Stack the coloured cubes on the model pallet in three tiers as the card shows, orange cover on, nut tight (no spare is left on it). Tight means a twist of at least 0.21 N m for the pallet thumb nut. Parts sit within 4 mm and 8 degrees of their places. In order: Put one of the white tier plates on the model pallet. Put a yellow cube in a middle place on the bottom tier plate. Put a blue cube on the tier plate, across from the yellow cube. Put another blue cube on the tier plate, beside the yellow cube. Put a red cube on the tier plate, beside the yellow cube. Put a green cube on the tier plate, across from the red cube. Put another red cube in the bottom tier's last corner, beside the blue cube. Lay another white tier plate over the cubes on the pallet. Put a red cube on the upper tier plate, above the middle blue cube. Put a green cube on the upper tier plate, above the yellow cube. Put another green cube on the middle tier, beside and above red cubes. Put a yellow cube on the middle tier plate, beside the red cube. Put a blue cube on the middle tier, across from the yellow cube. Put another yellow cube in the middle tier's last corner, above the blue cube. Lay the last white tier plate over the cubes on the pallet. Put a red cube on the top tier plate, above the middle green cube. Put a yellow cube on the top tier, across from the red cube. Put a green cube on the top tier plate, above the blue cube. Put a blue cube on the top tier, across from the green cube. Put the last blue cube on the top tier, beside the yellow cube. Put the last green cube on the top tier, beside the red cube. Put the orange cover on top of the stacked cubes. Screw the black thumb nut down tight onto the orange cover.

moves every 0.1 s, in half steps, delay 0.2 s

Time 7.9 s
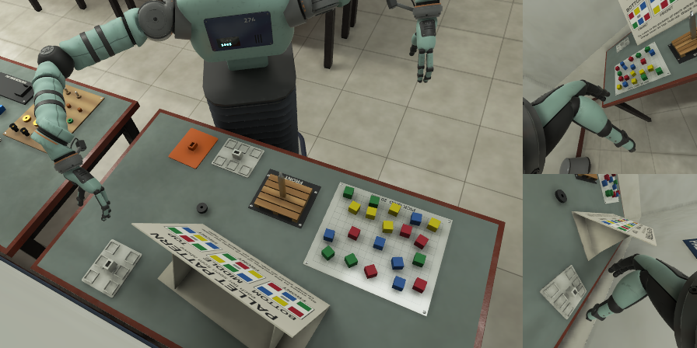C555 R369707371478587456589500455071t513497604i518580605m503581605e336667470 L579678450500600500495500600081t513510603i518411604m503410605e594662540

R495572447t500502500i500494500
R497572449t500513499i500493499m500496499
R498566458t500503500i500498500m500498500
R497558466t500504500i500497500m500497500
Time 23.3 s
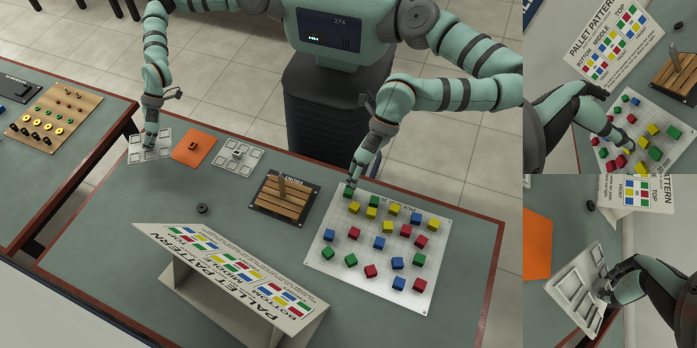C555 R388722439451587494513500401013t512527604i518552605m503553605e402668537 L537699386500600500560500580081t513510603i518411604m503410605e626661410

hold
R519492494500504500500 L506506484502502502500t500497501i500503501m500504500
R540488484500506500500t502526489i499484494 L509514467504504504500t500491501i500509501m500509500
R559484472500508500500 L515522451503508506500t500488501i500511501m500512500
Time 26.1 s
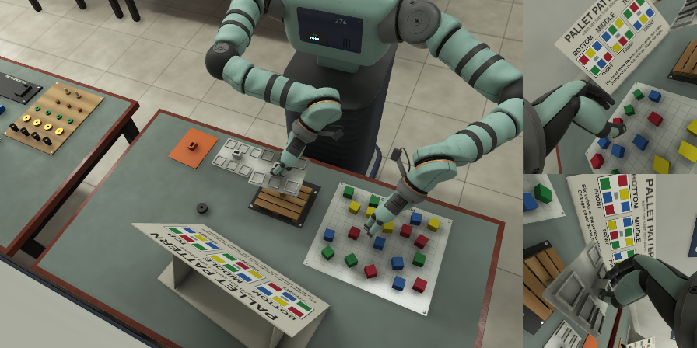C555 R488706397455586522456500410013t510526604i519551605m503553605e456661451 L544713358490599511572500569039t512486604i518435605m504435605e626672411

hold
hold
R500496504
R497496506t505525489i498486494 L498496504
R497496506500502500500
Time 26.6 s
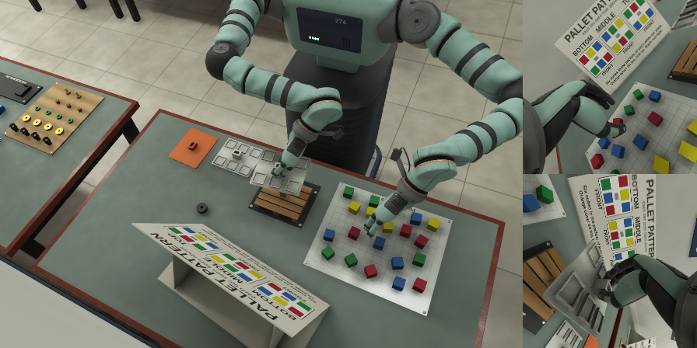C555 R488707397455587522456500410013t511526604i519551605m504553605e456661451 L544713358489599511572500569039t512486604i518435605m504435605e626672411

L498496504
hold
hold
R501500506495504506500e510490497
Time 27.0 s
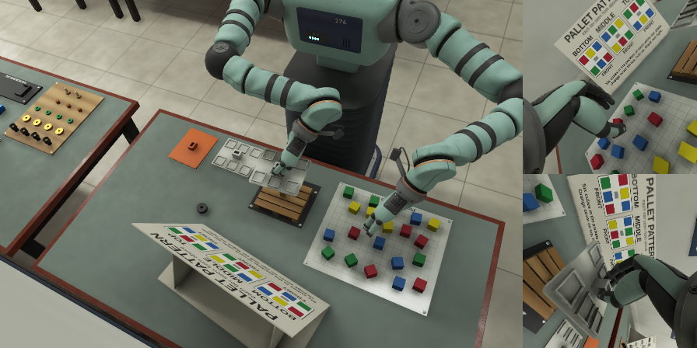C555 R488707398455587522455500411013t512526604i519551605m504553605e456661451 L543713358489599511572500569039t512486604i518435605m504435605e626672411

R501502506491508509500e521476494
R502506504493506505500
R500510504
R498514504500502500500
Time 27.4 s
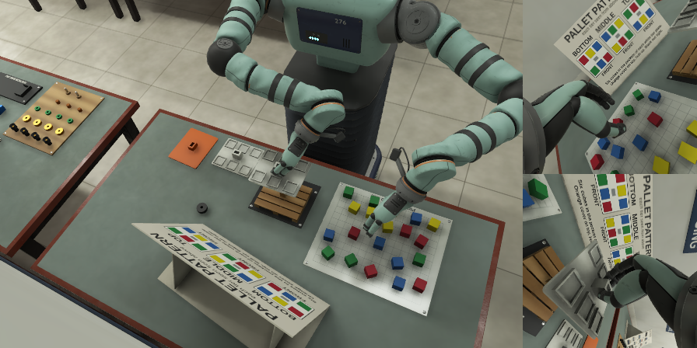C555 R488708398452585521452495412013t512526604i519551605m504553605e458658450 L543713358489599511572500569039t512486604i518435605m504435605e626672411

R500514504
R500516504
R500518504
R500522504t505525490i498485494
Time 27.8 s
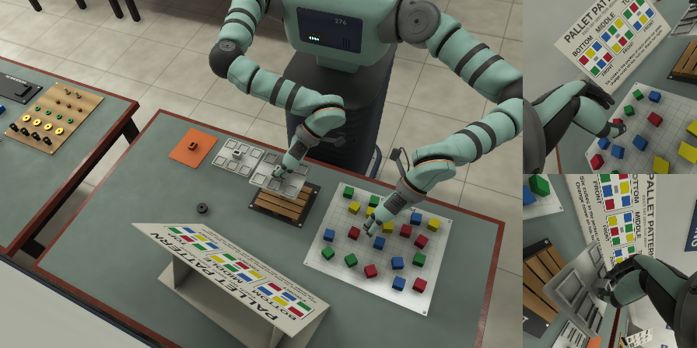C555 R488712398452585521451494413013t512526604i519551605m504553605e459660450 L543713358490599511572500569039t512486604i518435605m504435605e626672411

R500528504
R500536502
R500546504
R500558504
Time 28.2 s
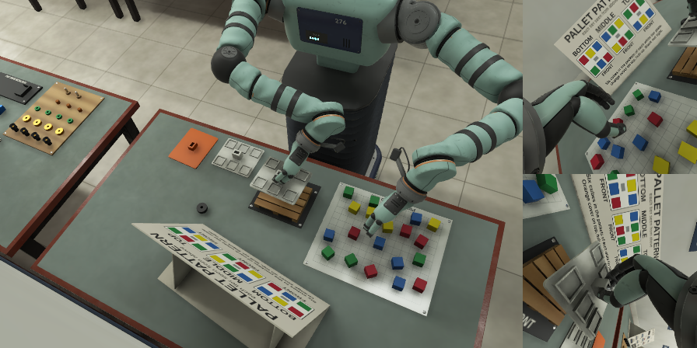C555 R488718398452585521451494413013t513526604i517552605m504552605e460664450 L543713358489599511572500569039t512486604i518435605m504435605e626672411

R500566504t503523490i500485494m500491496
R500556504
R500540504t503523491i500486495
R498526504
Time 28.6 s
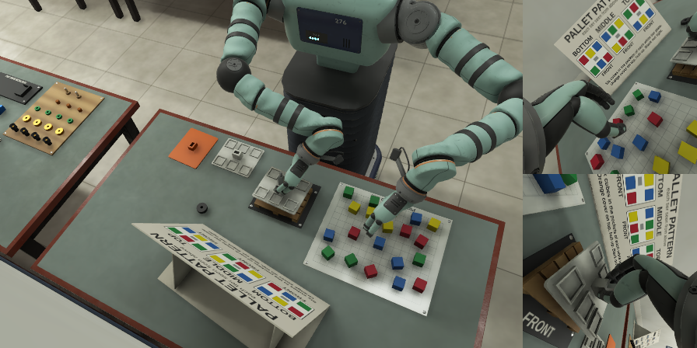C555 R488732398452585522451495413013t513526604i517552605m503553605e461673450 L543713358489599511572500569039t512486604i518435605m504435605e626672411

R498516504
R500508504
R500504504
R498502504
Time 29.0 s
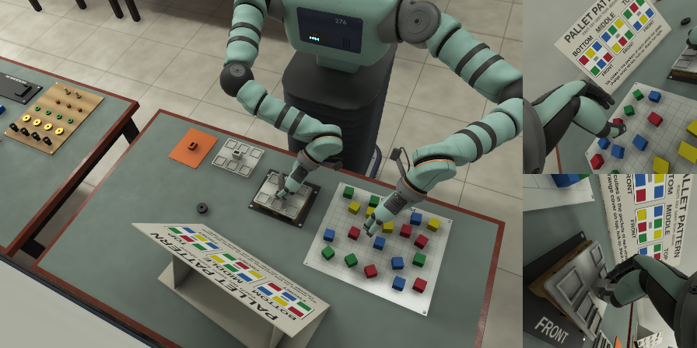C555 R488738398452585521451494413013t512526604i517552605m503553605e462677451 L543712358489599511572500569039t512486604i518435605m504435605e626672411

hold
R500498504
hold
hold
Rt503517494i500489496m501493497
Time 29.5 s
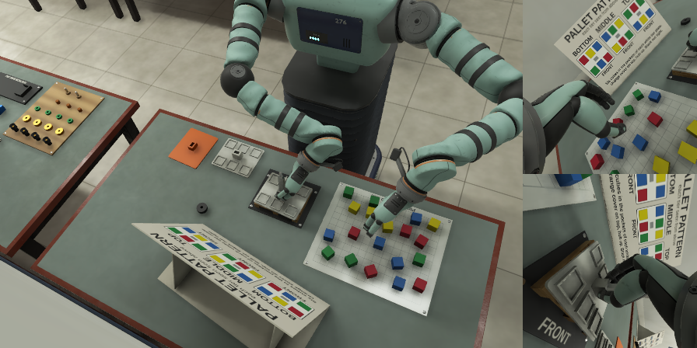C555 R488738398452585521451495413013t512527604i517552605m503553605e463678451 L543713358489599511572500569039t512486604i518435605m504435605e626672411

R498500504t501506499i500496499m500498499
Rt500499500i500501500m500501500
R498498504t500499500i500501500
R498496504t500498500i500502500m500502500
Rt500498500i500502500m500502500
R500492502t500494500i500506500m500506500
R500488504t500490500i500510500m500509500
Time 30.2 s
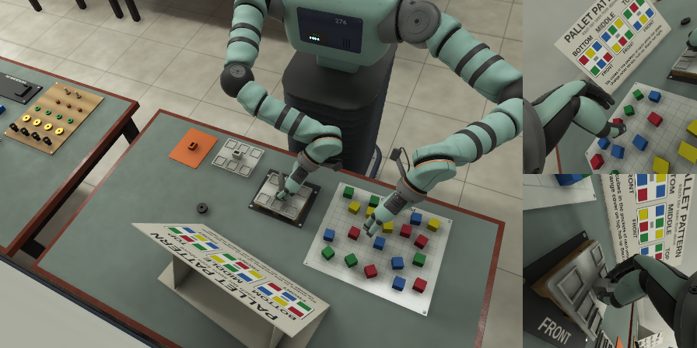C555 R488739398452585521451495413018t512524604i517554605m503555605e462678451 L543713358489599511572500569039t512486604i518435605m504435605e626672411

R500474504498498498500
R497456506499496494500i501505500 L497498506
R487434509497492486500e451470507 L494508519498498498500
R477418514496488479500t501499500e428464517 L490520539496494496500
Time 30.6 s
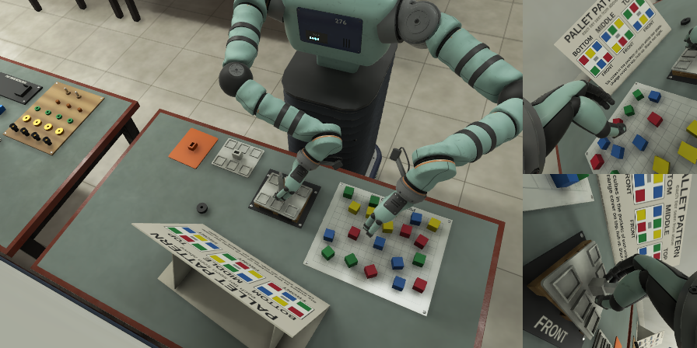C555 R488736398453586520452494413034t512516604i517563605m503563605e461677451 L543713358489599511572500569039t512486604i518435605m504435605e626672411

R464426518496490481500e423468524 L486532557495492493500
R452444521496490483500 L485544569495490491500
R433460525496488481500 L484552575495488493500
R413472529496488478500 L482558575493488493500
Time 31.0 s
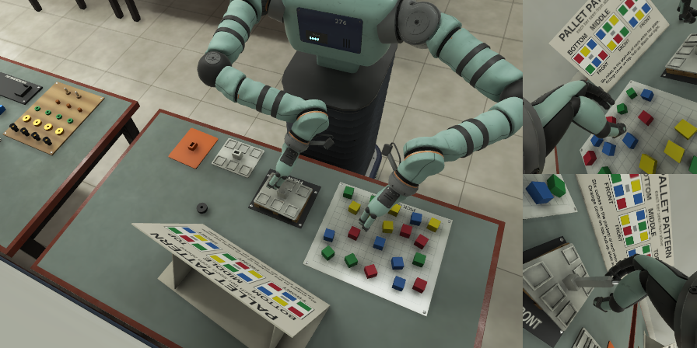C555 R484721400463592515458497409038t513514604i518565605m503564605e447669455 L541718365492599508570500572039t512486604i518435605m504435605e628673412

R400480532496488476500 L483556569493490491500
R396484532494486475500 L486552559495490491500
R398488532494486477500 L490542539496494496500
R402490530496486478500 L496530522498498498500
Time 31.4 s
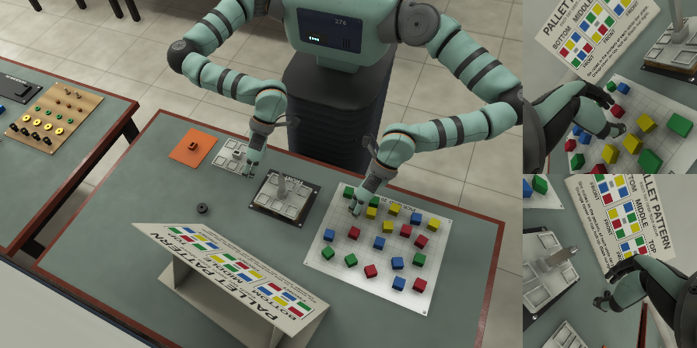C555 R466715406478597508467500406038t513514604i518565605m503564605e424669470 L538730381497600502563500578039t512486604i518435605m504435605e627680413

R409492527496486478500 L499516512
R413494527496488478500
R417496526496490479500
R421496522496490481500
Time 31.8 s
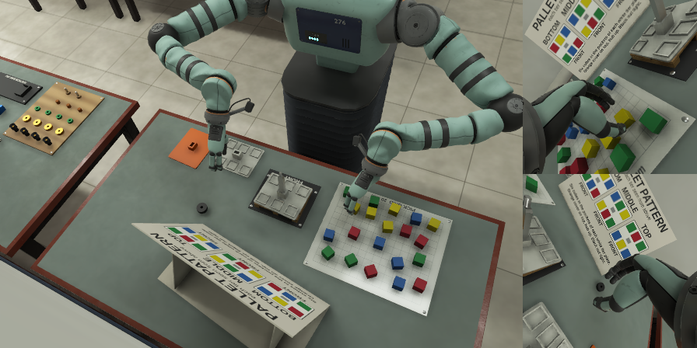C555 R445713412495600503478502402038t513514604i518565605m503564605e408671494 L537738386500600500561500580039t512486604i518435605m504435605e625687414

R432496519496490483500
R444494516495492487500
R461494512497494492500
R475496510499496494500
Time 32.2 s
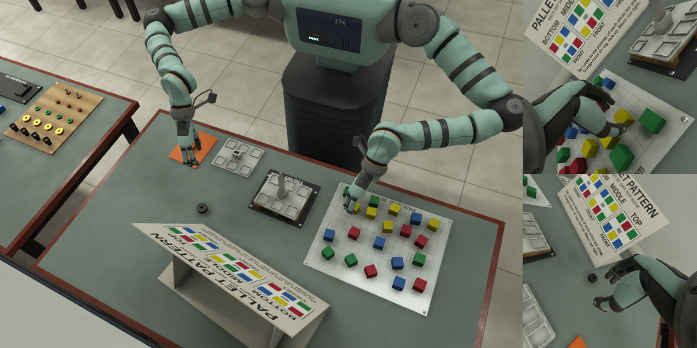C555 R428713416510600500486501401038t513514604i518565605m503564605e403670510 L537738386500600500561500579039t512486604i518435605m504435605e625687414

hold
R498498504
hold
hold
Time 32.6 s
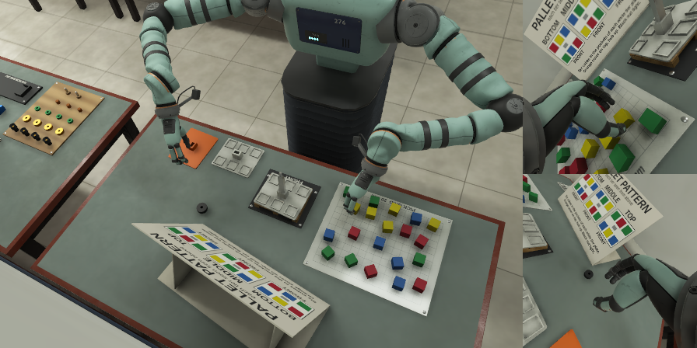C555 R422712418515599499490500401038t513514604i518565605m503564605e402670515 L537738386500600500561500579039t512486604i518435605m504435605e625687414

hold
hold
R504498500 L502498500
hold
R504498500
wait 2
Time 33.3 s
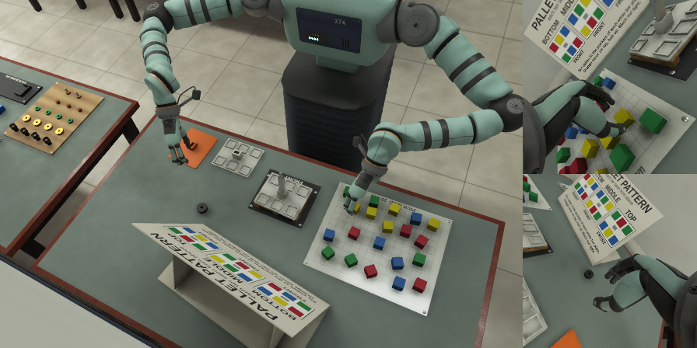C555 R422712418515599499489500401038t513514604i518565605m503564605e402670514 L537738386500600500561500579039t512486604i518435605m504435605e625687414

hold
L502510502500498500500t500495500i500506500m500505500
L504522502500496500500t500489500i500511500m500511500
L502522502t501495500i500504500m500501500
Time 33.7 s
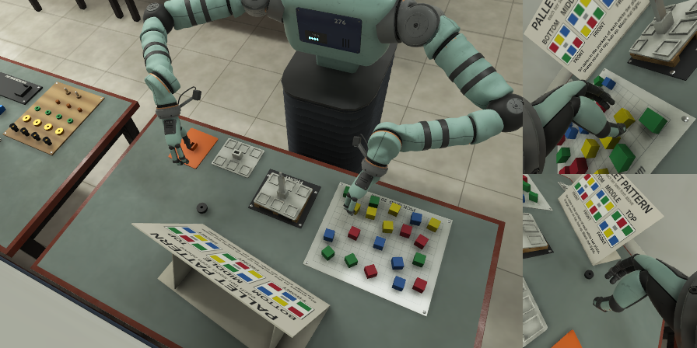C555 R422713418515599499489500401038t513514604i518565605m503564605e402670514 L537739386500600500561500580039t512486604i518435605m504435605e625687414

L502518502t502481496i500512497m500505499
L502510502t500499500i500503500m500503500
L500502502t500503500i500499500
Lt501493499i499506499m500501500
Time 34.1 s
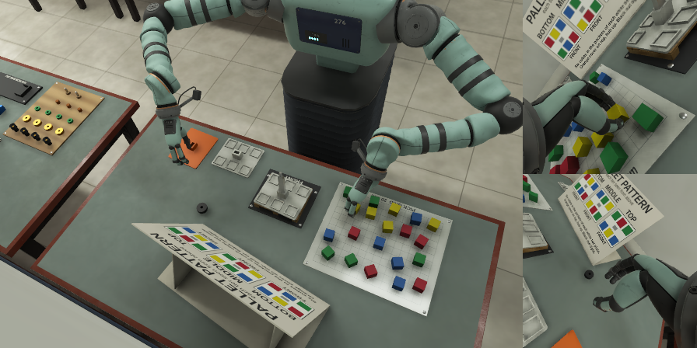C555 R422713418515599499489500401038t513514604i518565605m503564605e402670514 L537744386500600500559500581022t513476604i518443605m504441605e625690415

Lt503474490i499516494m500505497
L502494500t505461480i499525489m500510495
L502488502t505462480i499526488m500511495
L502472502t505464481i499527488m500512496
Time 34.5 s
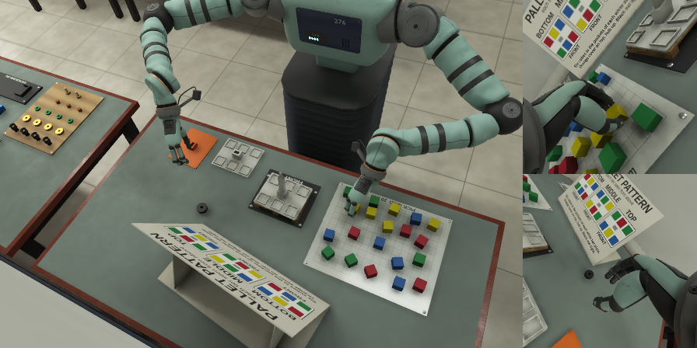C555 R422713418515599499489500401038t513514604i518565605m503564605e402670514 L537744386500600500559500581020t513476604i517444605m504443604e625690415

R500496502 L500456502500504500500t505466483i499525489
L492448501500516500500t504469486i498523491m501510497
L482448502500530500500t504473488i500520492m501508497
L472456501500536500500t503476490i502518494m501506498
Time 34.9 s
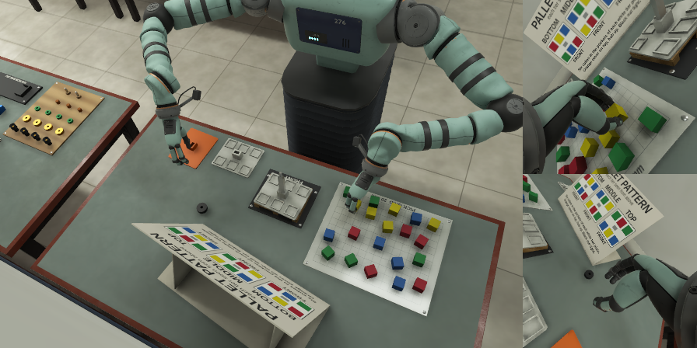C555 R422712418514599499489500401038t513514604i518565605m503564605e402670514 L537737386500600500562500579019t513475604i516444605m503444605e625687414

L462466500500536500500t501479492i503516495m500505498
L454478501500536500500t501481493i500515495m500505498
L449486503500538500500t501482494i500514496m500504499
L449492503500538502500t501483495i499513496
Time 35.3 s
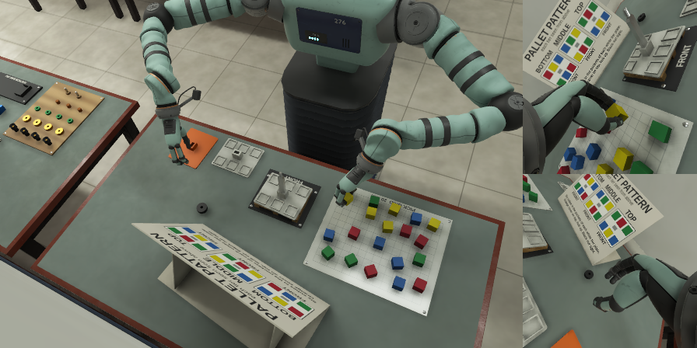C555 R422712418514599499489500401038t513514604i518565605m503564605e402670514 L529729386501600500581500559019t513476604i518444605m504443605e623682411

L449496503500536502500t501482494
L450500501500536500500t502481493i499514495m500505498
L450502501500536500500
L449504503500538502500t502478492i500516494m500507497
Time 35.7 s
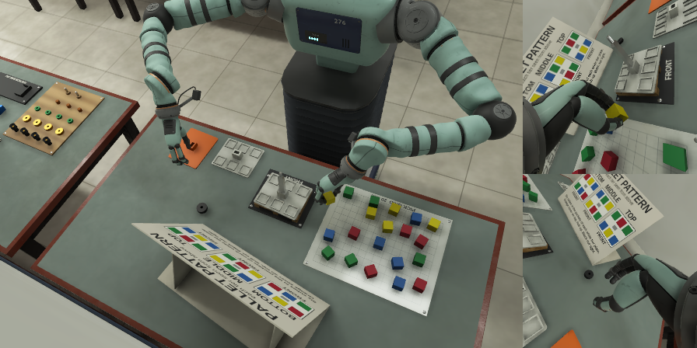C555 R422712418514599499489500401038t513514604i518565605m503564605e402670514 L518728386500600500594499534020t512476604i517444605m504443605e614683406

L451504503500538502500t503475490i500518493
L451504503500536502500t503474489i500519493m500508497
L449504505498536500500t503473489
L451506505498536500500
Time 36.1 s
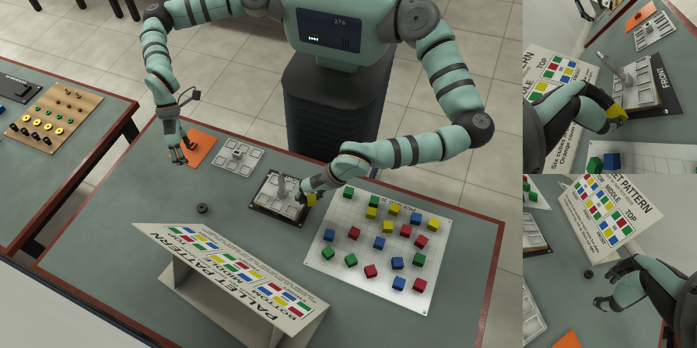C555 R422713418514599499489500401038t513514604i518565605m503564605e402670514 L506730387500600501600500505019t512476604i518445605m504443605e602686403

L451504505500536502500t504474489
L451504507500536502500t504475490i498517494m500507498
L453506509498536500500
L457506512498534500500t504477491i498516495
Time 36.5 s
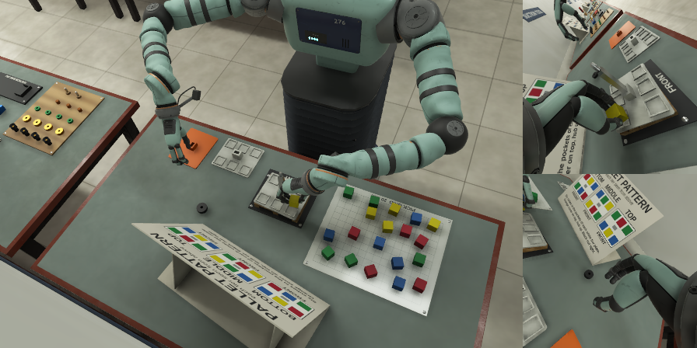C555 R422713418514599499489500401038t513514604i518565605m503564605e402670514 L494732387500600501597500477019t512476604i519445605m504443605e588688401

L462506514500530500500i499516495
L475510514500520500500t503478492m500506498
L485510511498510502500t503479493i500516495
L493504507498504502500t502480493i500515495
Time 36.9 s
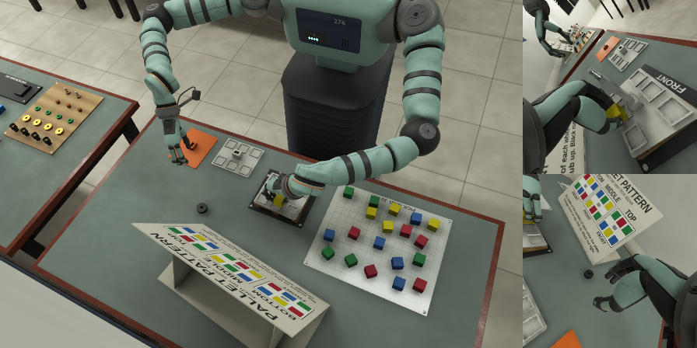C555 R422713418515599499489500401038t513514604i518565605m503564605e402670514 L485734390501600501588500453020t513476604i517444605m504443605e573690402

hold
L504498500t502481493i499514495m500505498
hold
hold
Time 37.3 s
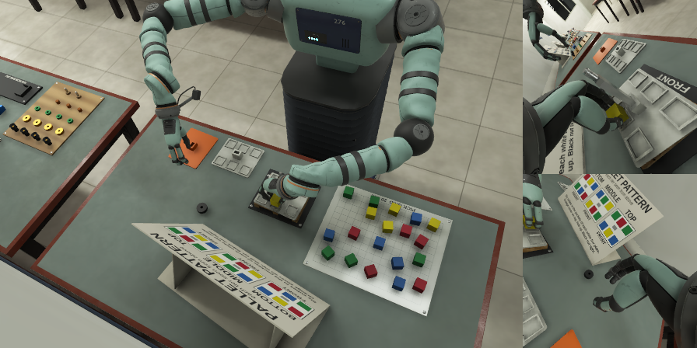C555 R422712418515599499489500401038t513514604i518565605m503564605e402670514 L483736391500600500587500451020t513476604i519444605m504443605e570691403

Lt503479492i499515495m500506498
Lt503477492i499516495
L504496500t503476491
hold
Lt503477491
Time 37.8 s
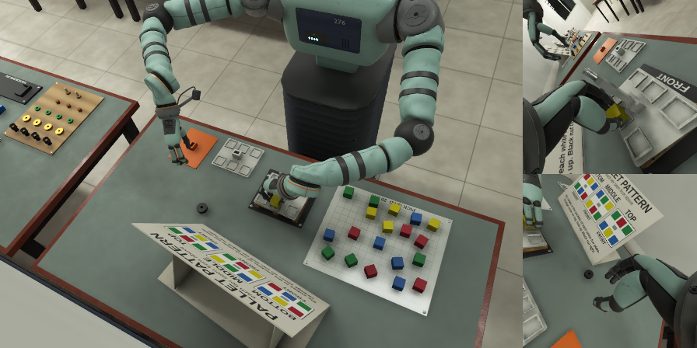C555 R422713418515599499489500401038t513514604i518565605m503564605e402670514 L483736391500600500587500451020t513476604i518444605m504443605e570691403

Lt503479492
hold
L502496500502500500500t503480493i499515495
L502500498506498503500
L504502500506496505500
L504504500
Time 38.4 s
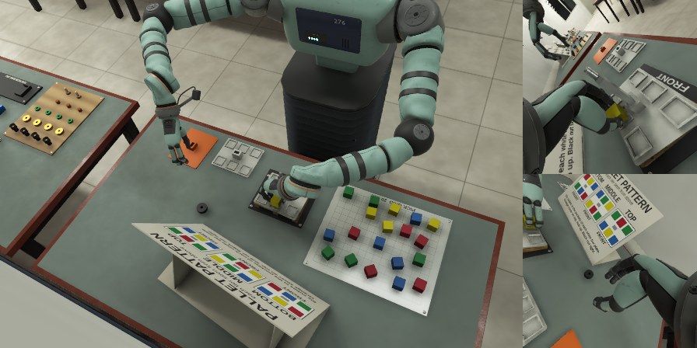C555 R422713418515599499489500401038t513514604i518565605m503564605e402670514 L483736390500600501587501451020t513476604i518444606m504443605e570691403

L502506500
L502506502
L502504502
hold
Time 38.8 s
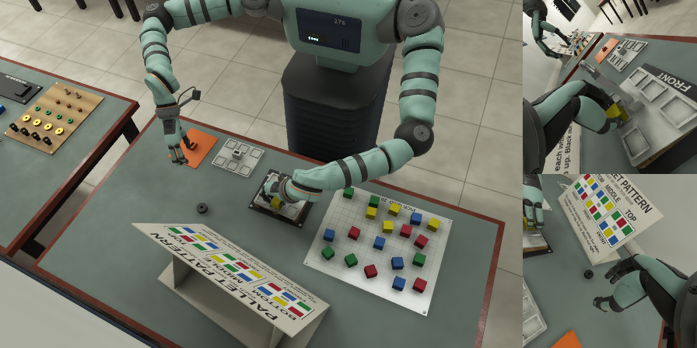C555 R422713418515599499489500401038t513514604i518565605m503564605e402670514 L483738390498600503588503452020t513476604i518444606m504443605e570692404

hold
hold
L504496500502496500500
L506496501502492500500
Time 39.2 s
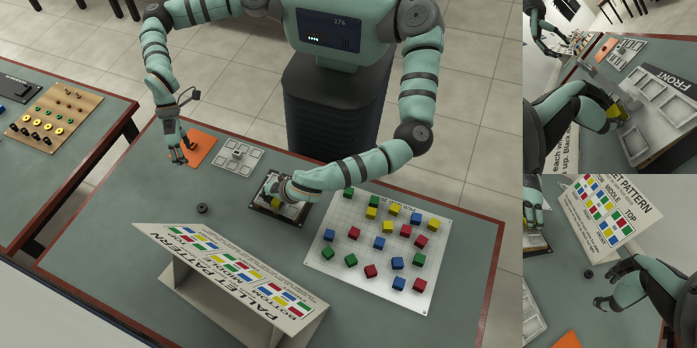C555 R422713418515599499489500401038t513514604i518565605m503564605e402670514 L483738390498600503588503452020t513476604i518444606m504443605e570693404

L506496501500490500500
L506496501498490500500
hold
L502498500
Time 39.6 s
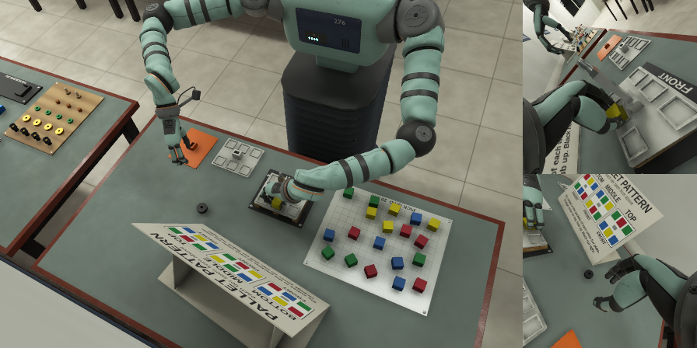C555 R422713418515599499489500401038t513514604i518565605m503564605e402670514 L484738390498600503591503458020t513476604i518444606m504443605e572693404

hold
hold
Lt501485495i499511497m500504499
L504498502t500495499i500504499m500501500
Lt500501500i500499500m500499500
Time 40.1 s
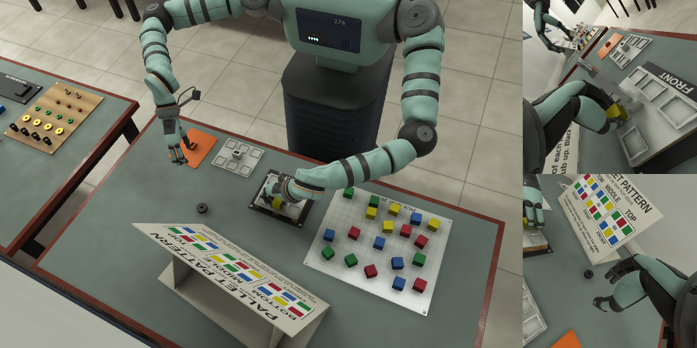C555 R422713418515599499489500401038t513514604i518565605m503564605e402670514 L484738390498600503591503459020t513476604i518444606m504443605e573693404

L502496500t500501500i500499500m500499500
L502494500t500502500i500498500m500498500
L502488502t500502500i500498500m500498500
L504474502t500506500i500494500m500495500
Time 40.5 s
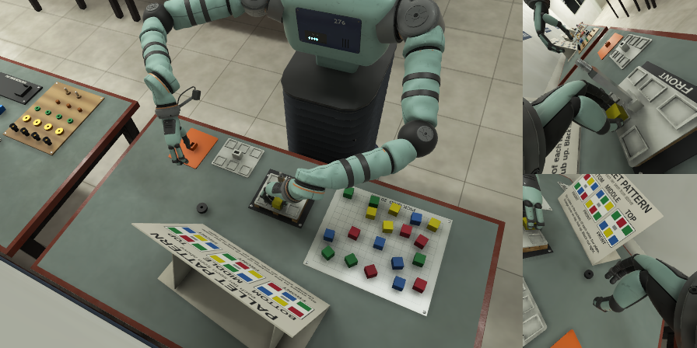C555 R422713418515599499489500401038t513514604i518565605m503564605e402670514 L484738390498600503591503459023t513478604i518442606m504442605e573693404

L506462501t500507500i500494500m500494500
L519452494496498502500t500506500m500496500
L533446487494498503500
L555448475492498503500
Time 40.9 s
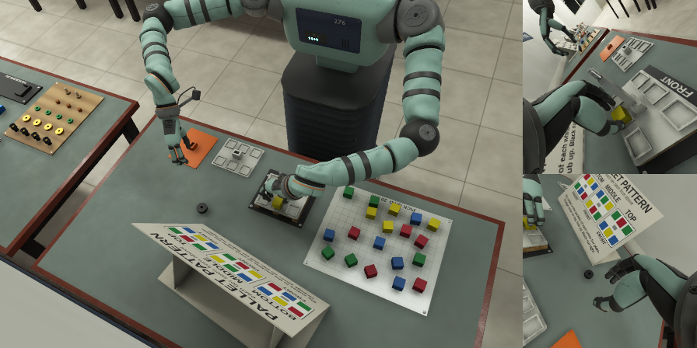C555 R422713418515599499489500401038t513514604i518565605m503564605e402670514 L485732390498600502591503459035t513483604i518436606m504436605e575689402

L572460465490496503500
L579480458490496503500
L581500450488498503500
L576522445488498503500
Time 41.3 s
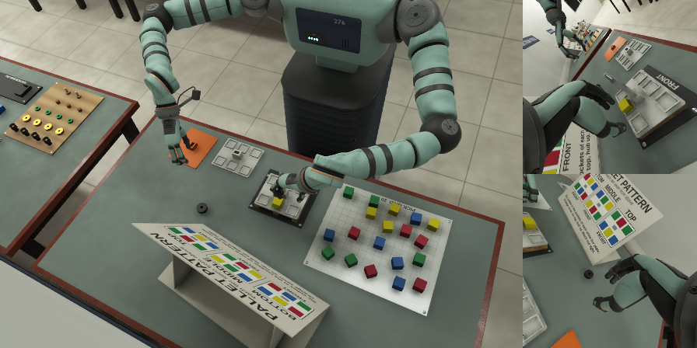C555 R422713418515599499489500401038t513514604i518565605m503564605e402670514 L495723384496600495592502461038t513485604i518435606m504435605e586686400

L568538447488496503500
L557546455490496501500
L544546466492498501500
L526540481492498501500
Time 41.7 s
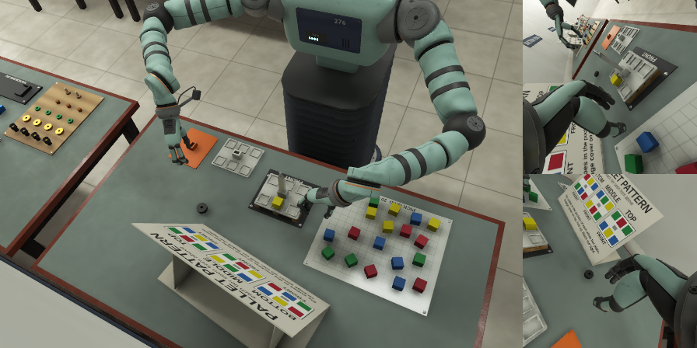C555 R422712418515599499489500401038t513514604i518565605m503564605e402670514 L512728372493599486593501463038t513485604i518435606m504435605e599688403

L513530493
L504516500
hold
hold
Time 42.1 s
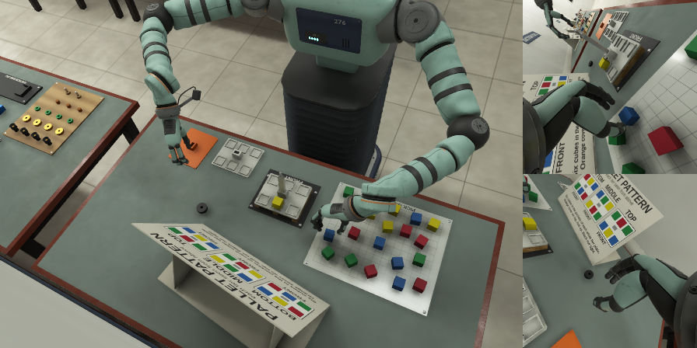C555 R422712418515599499489500401038t513514604i518565605m503564605e402670514 L518737366493598481593500464038t513485604i518435606m504435605e602693405

L502496502
L502498502t500497500i500504499m500503500
L502510502t500491500i500507499m500508500
L500520502498498500500t500493500i500506500m500510500
L500522502t500496500i500504500m500505500
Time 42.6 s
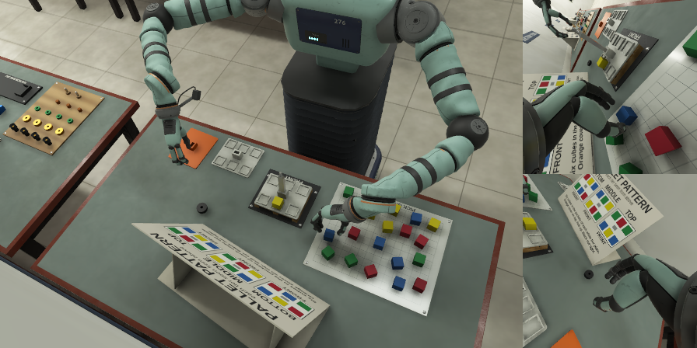C555 R422712418515599499489500401038t513514604i518565605m503564605e402670514 L518738367493598481593500464037t513485604i518436606m504436605e602693405

L502520504500500500500t500497500i500504500m500504500
L502512502t500502500m500501500
Lt501485496i499510497m500506498
Lt503469487i499519493m500511495
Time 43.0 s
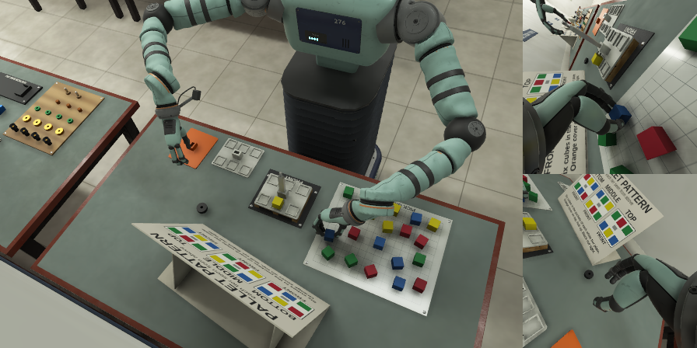C555 R422712418515599499489500401038t513514604i518565605m503564605e402670514 L518743367493598480594500465024t513479604i518442605m504444605e602696406

Lt505461480i499524490m500513494
L502494502t505464482i499522490
L502488502t504466483i500523490m501514494
L500474502t503469485i503522491m502512495
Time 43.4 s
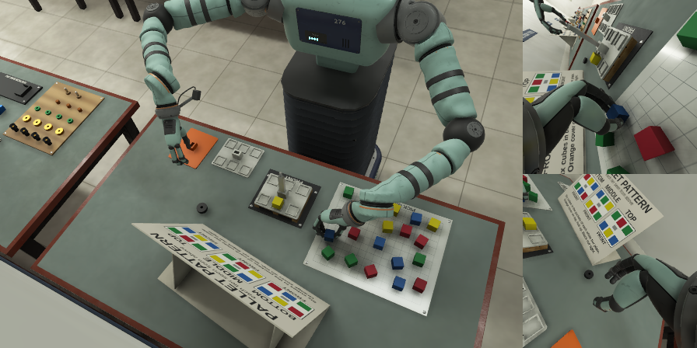C555 R422712418515599499489500401038t513514604i518565605m503564605e402670514 L518744367493598480594500465019t513476604i517445605m503445605e601696407

L500462504t501472488i503520493m502510496
L496458518t500475490i502517494m501509497
L492460535500502500500t499479492i499514495m500508497
L484468561500504500500t499482494i500512496m500507497
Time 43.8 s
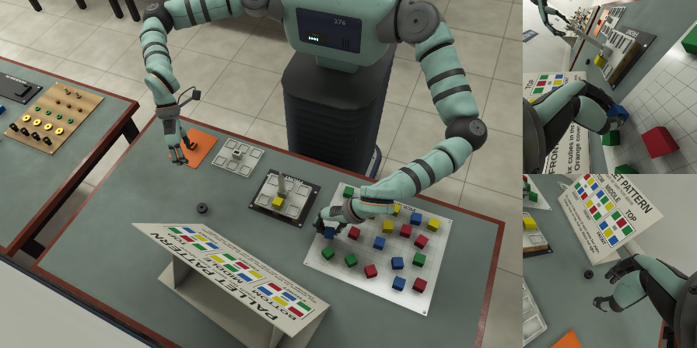C555 R422712418515599499489500401038t513514604i518565605m503564605e402670514 L518739367493598480594499465019t515476604i518445605m504446605e602694406

L475478584502506500500t499485495i500510497m500507497
L470488595502506500500t500486496i500509498m500506498
L466494597502506500500t500485496
L455498592502508502500t501481494i499511497m500508497
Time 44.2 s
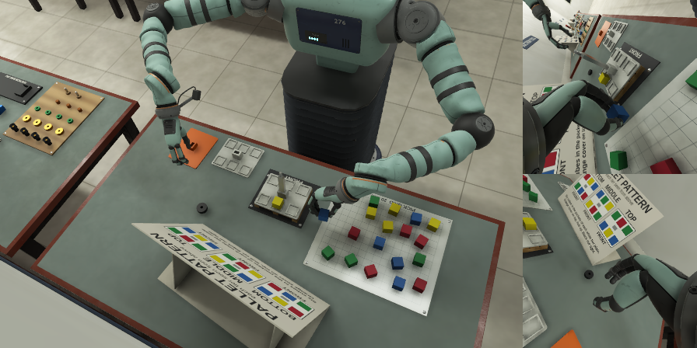C555 R422712418515599499489500401038t513514604i518565605m503564605e402670514 L514733379493598480593499463020t512477604i518445605m504445605e605691406

L443500583502508502500t502480493
L435504564t502479493i499512496m500509497
L435508546500504500500t502480494i500512496
L451508529500504500500
